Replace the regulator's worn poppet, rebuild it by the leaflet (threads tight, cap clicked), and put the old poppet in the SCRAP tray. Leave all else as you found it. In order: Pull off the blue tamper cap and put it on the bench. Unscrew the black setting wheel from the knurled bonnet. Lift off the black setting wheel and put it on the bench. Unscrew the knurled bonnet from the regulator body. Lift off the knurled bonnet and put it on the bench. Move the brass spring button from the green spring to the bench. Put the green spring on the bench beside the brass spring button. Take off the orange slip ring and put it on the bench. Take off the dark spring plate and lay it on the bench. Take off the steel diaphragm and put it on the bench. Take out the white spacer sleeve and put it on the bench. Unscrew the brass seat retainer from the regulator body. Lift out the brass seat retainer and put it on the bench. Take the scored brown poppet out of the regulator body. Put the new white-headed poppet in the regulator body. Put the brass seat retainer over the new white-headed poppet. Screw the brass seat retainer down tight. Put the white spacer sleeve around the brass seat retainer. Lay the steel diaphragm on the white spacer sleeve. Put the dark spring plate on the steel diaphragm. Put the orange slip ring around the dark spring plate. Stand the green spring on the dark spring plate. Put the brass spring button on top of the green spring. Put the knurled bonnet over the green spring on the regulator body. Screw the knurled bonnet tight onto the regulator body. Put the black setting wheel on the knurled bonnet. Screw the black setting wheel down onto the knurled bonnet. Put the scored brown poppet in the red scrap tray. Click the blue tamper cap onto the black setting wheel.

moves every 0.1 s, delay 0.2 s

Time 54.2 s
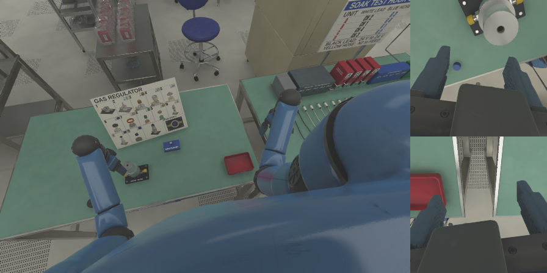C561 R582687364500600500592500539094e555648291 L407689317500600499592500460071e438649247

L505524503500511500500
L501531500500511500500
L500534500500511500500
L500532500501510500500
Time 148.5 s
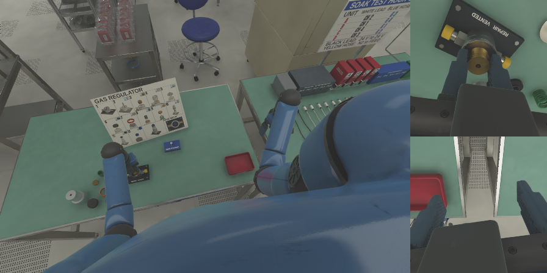C561 R582687364500600500592500539094e556648291 L413714321500600500416500446027e440649246

L500499500500496500500
L500499500500477500500
L500499500500456500500
L500499500500447500500
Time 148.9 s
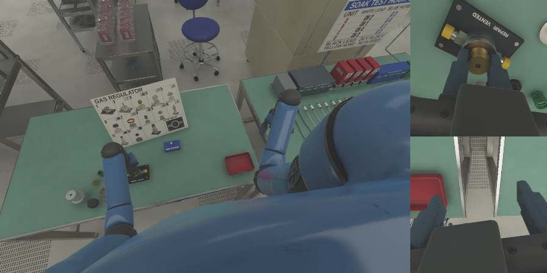C561 R582687364500600500592500539094e556648291 L413714321500600500425500434027e440649246

L500499500500445500500
L500499500500446500500
L500499500500446500500
L500499500500446500500
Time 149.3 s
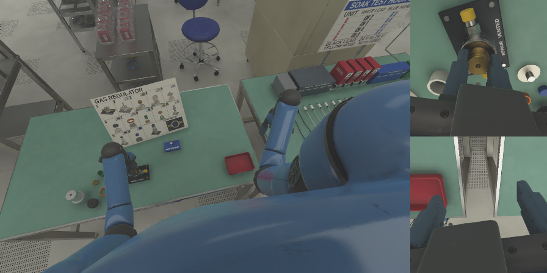C561 R582687364500600500592500539094e556648291 L413714321500600500497500400027e440649246

L500499500500445500500
L500499500500445500500
L500499500500446500500
L500499500500446500500
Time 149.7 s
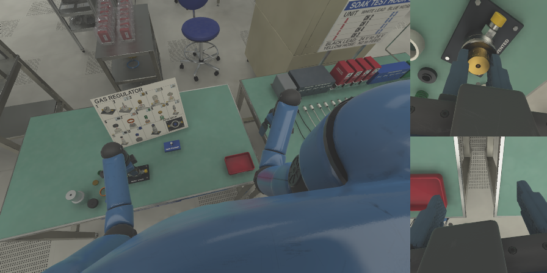C561 R582687364500600500592500539094e556648291 L413714321500600500572500431027e440649246

L500499500500445500500
L500499500500445500500
L500499500500446500500
L500499500500446500500
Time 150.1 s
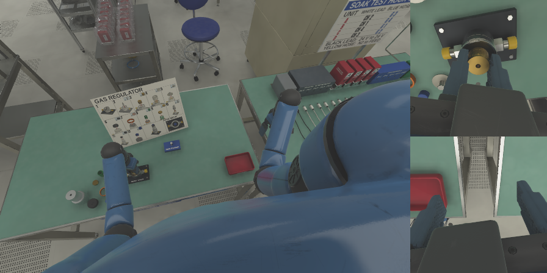C561 R582687364500600500592500539094e555648291 L413714321500600500600500507027e440649246

L500498500500445500500
L500498500500445500500
L500498500500445500500
L500498500500446500500
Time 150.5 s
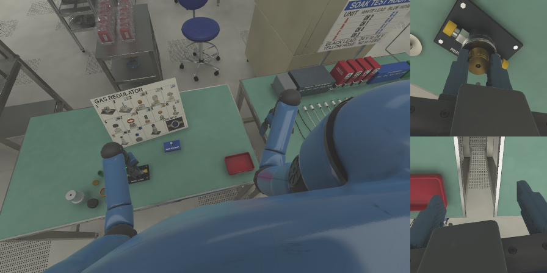C561 R582687364500600500592500539094e556648291 L413714321500600500562500579027e440649246

L500498500500446500500
L500498500500446500500
L500498500500446500500
L500498500500445500500
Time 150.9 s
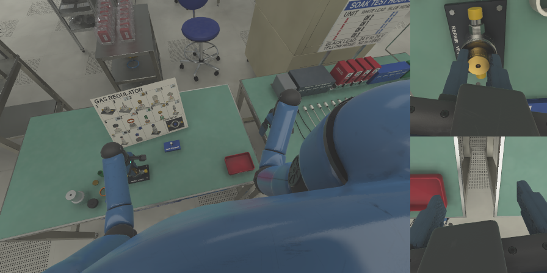C561 R582687364500600500592500539094e556648291 L413714321500600500484500599027e440649246

L500498500500445500500
L500498500500446500500
L500498500500446500500
L500498500500445500500
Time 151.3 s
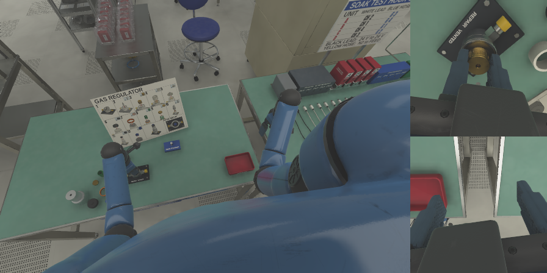C561 R582687364500600500592500539094e556648291 L413714321500600500416500554027e440649246

L500498500500449500500
L500498500500469500500
L500498500500489500500
hold
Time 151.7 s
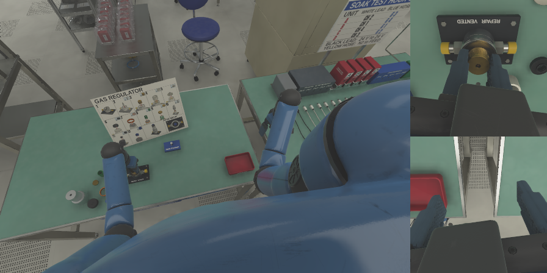C561 R582687364500600500592500539094e556648291 L413714321500600500401500489027e440649246

hold
L500498500500500500511
hold
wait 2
L501500498500504500500
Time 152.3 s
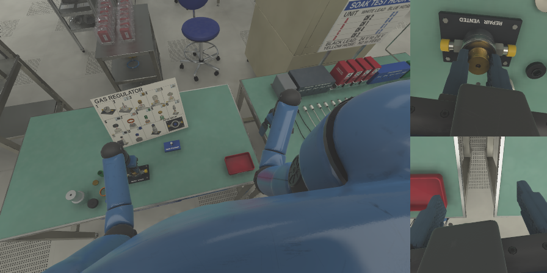C561 R582687364500600500592500539094e556648291 L413713321500600500401500487032e440649246

L500501499500524500500
L500500499500544500500
L500500500500552500500
L500500500500554500500
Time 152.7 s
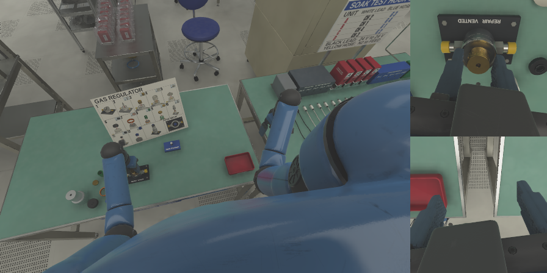C561 R582687364500600500592500539094e555648291 L413713321500600500401500512038e440649246

L500500500500555500500
L500500499500555500500
L500500499500554500500
L500500500500554500500
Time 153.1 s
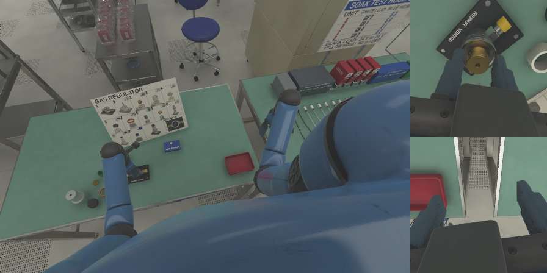C561 R582687364500600500592500539094e555648291 L413713321500600501451500587038e440649246

L500500500500554501500
L500499500500555501500
L500499500499555500500
L500500500499554500500
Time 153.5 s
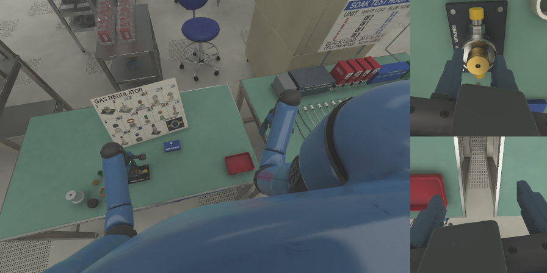C561 R582687364500600500592500539094e556648291 L413713321500600501521499598038e440649246

L500500500500554500500
L500500499500555500500
L500500500500555500500
L500500500500554500500
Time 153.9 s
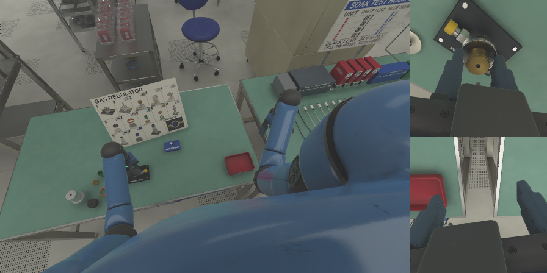C561 R582687364500600500592500539094e556648291 L413713321500600500586500550038e440649246

L500499500500554500500
L500499500500555500500
L500500500500554500500
L500500500500554501500
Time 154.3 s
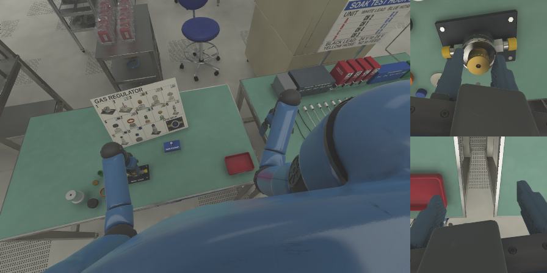C561 R582687364500600500592500539094e556648291 L413713321500600500595500469038e440649246

L500500500500555501500
L501500499500555500500
L500500499500554500500
L500500500500554500500
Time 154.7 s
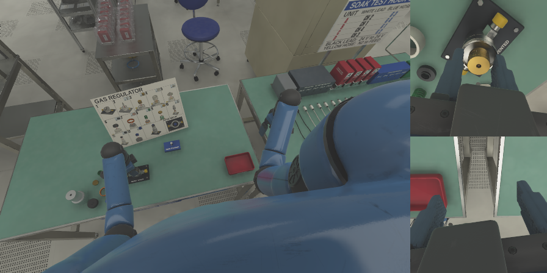C561 R582687364500600500592500539094e556648291 L413713321500600500541500409038e440649246

L500500500500554500500
L500499500500555500500
L500499500500555500500
L500500500500551500500
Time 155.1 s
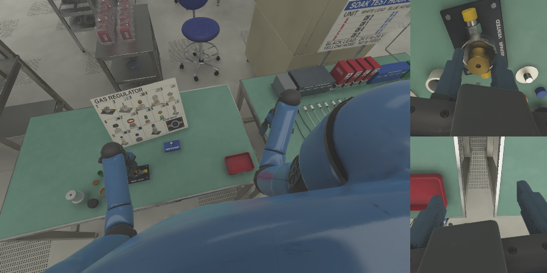C561 R582687364500600500592500539094e556648291 L413713321500600500451500413038e440649246

L500500500500531500500
L500500500500510500500
hold
L500500500500500500462
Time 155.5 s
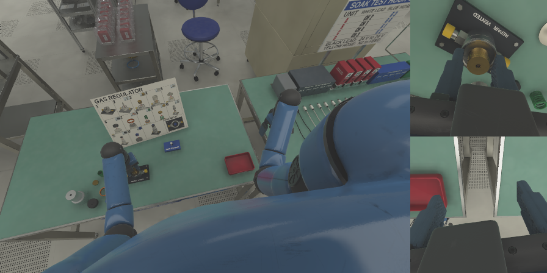C561 R582687364500600500592500539094e555648291 L413713321500600500416500446038e440649246

hold
hold
hold
hold
hold
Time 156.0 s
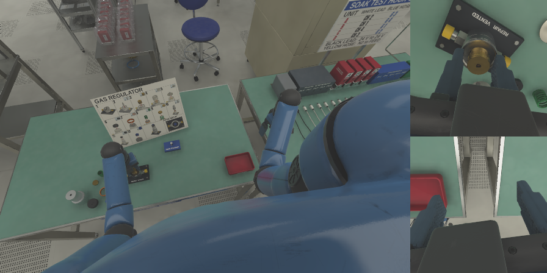C561 R582687364500600500592500539094e555648291 L413714321500600500416500446028e440649246

L500499500500496500500
L500499500500477500500
L500499500500457500500
L500499500500448500500
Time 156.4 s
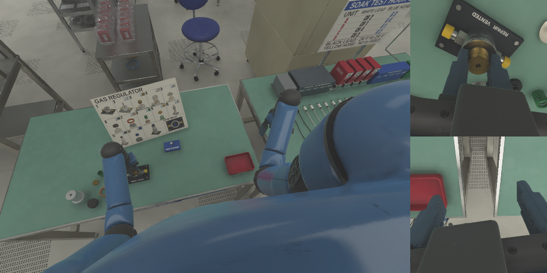C561 R582687364500600500592500539094e556648291 L413714321500600500420500440027e440649246

L501499500500446500500
L501498500500446500500
L501498500500447500500
L501498500500446500500
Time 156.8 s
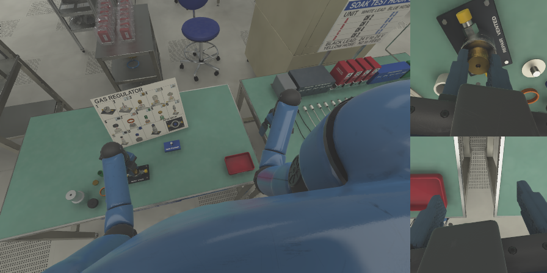C561 R582687364500600500592500539094e556648291 L413714321500600500486500401027e440649246

L501498500500446500500
L500498500500446500500
L500498500500446500500
L500497500500446500500
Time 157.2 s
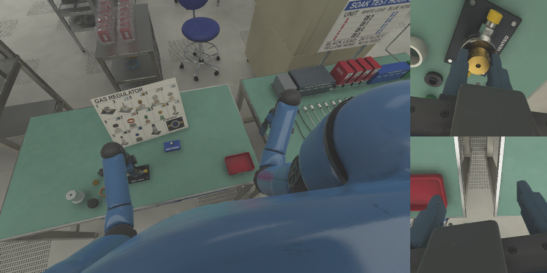C561 R582687364500600500592500539094e556648291 L413713321500600500563500422027e440649246

L500497500500447500500
L500497501500446500500
L500497501500446500500
L500497501500446500500
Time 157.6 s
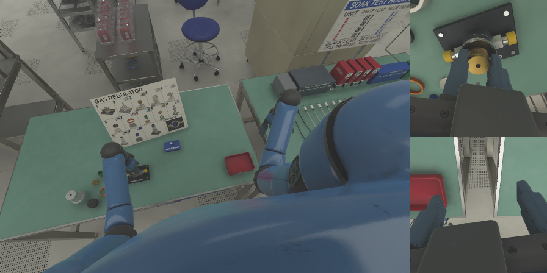C561 R582687364500600500592500539094e556648291 L413713321500600500600500493027e440649246

L500497501500446500500
L500496500500446500500
L500496500500450500500
L500497500500469500500
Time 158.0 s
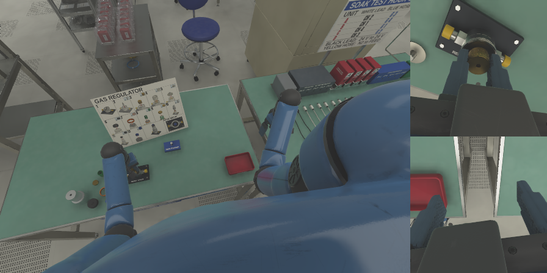C561 R582687364500600500592500539094e556648291 L413713321500600500573500569027e440649246

hold
hold
hold
hold
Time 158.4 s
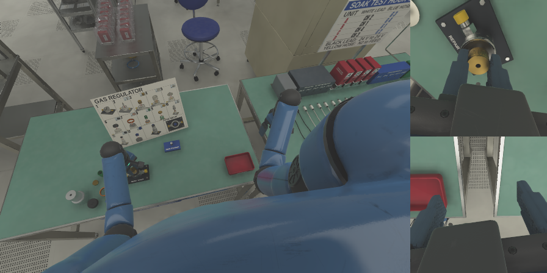C561 R582687364500600500592500539094e555648291 L413712321500600500542500591027e440649246

L500494499500504500500
L500487499500508500500
L499481500500511500500
L496480499500514500500
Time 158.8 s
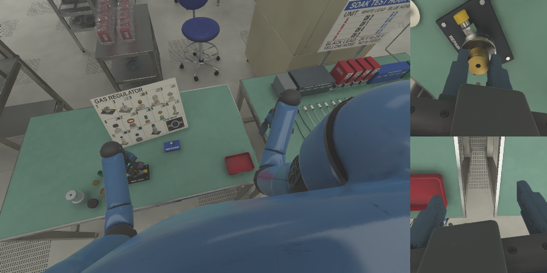C561 R582687364500600500592500539094e556648291 L413711321500600500546500589027e440649245

L485487496500516500500
L474496494500518500500
L465505492500519500500
L461513491500519500500
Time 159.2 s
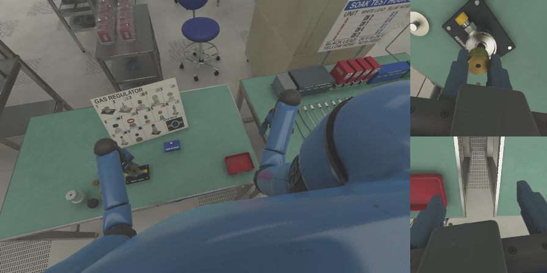C561 R581687364500600500592500539094e555648291 L408704320500600500565500576027e438649246

L460523490500519501500
L459529491500519501500
L460530491500519501500
L462526492500519501500
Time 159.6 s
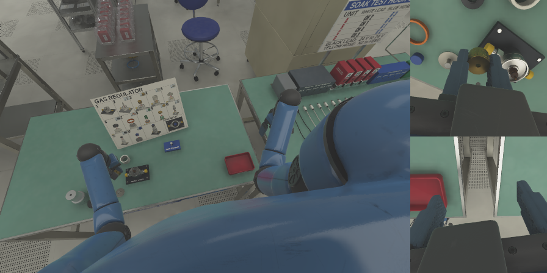C561 R582687364500600500592500539094e556648291 L391712316500600500584499554027e432647249

L471517493500518501500
L481508495500517501500
L491503497500511501500
hold
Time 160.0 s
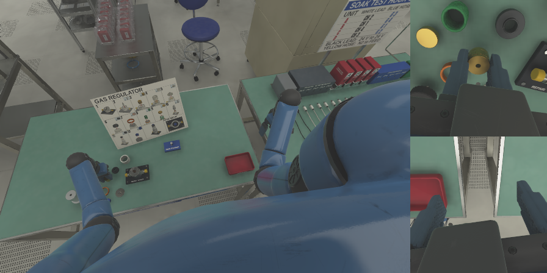C561 R582687364500600500592500539094e556648291 L377722313500600500596500528027e425645252

L500499500500500500500
hold
hold
R500503500
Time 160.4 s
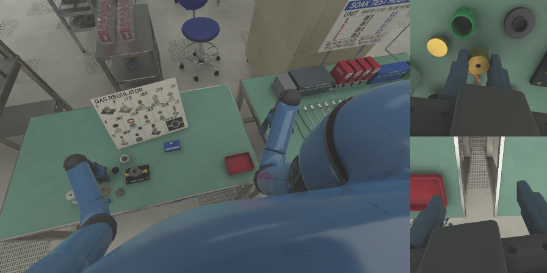C561 R582687364500600500592500539094e555648291 L375722312500600500597500522027e425644252

R500507500e500508500 L500499500e501509498
R500512500e500514500 Le502516497
R500514500e500516500 Le502518497
R500513500e500515500 Le502516498
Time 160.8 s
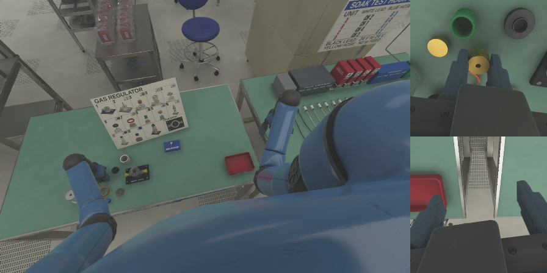C561 R582688364500600500592500539094e556648291 L375719312500600500597500522027e425645252

R500512500e500513500 Le501513499
R500508500e500508500 L500501500
L500500500
hold
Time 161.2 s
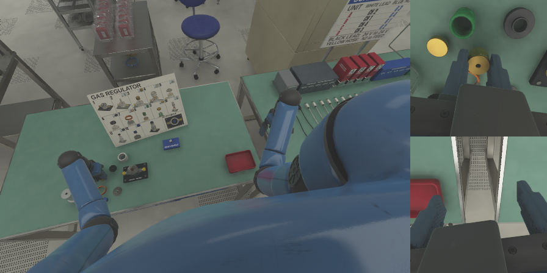C561 R582687364500600500592500539094e555648291 L375714312500600500597500522027e426645251

hold
hold
R493500497500500500460 L500505500
R484500495500501500460 L500510499
